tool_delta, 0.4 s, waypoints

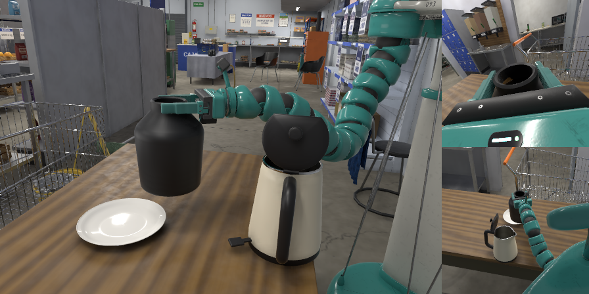R -117 143 677, -97 0 -25, -25 0 97, 80. Camera 431, 1 33 94, 100 -3 0

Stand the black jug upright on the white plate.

R471489600526500499490
